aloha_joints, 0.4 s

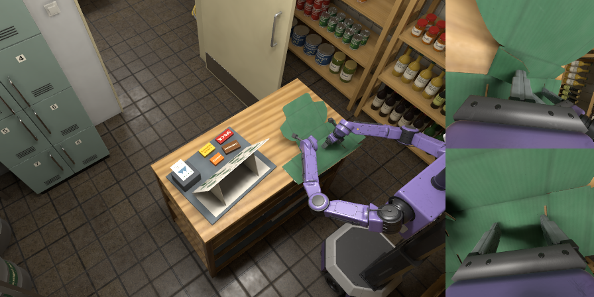R joints 59 13 116 74 12 109 16, 591 -38 877, 21 0 -98, 0 -100 0, 84. L joints 67 36 106 79 68 58 28, 651 89 919, 37 -52 -77, 1 -83 56, 0. Torso joints 778. Base. Camera 43 1091 2583, 44 -30 -85, -58 -81 -2
[1.165, 0.627, 1.843, 1.373, 1.182, 1.017, 0.481, 0.00, 1.030, 0.229, 2.022, 1.296, 0.201, 1.897, 0.288, 0.89, 0.778, 0.000, 0.000, 0.000]

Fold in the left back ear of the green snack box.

[1.088, 0.898, 1.936, 1.563, 1.292, 1.037, 0.363, 0.00, 1.015, 0.225, 2.021, 1.281, 0.203, 1.876, 0.282, 0.89, 0.779, 0.000, 0.000, 0.000]
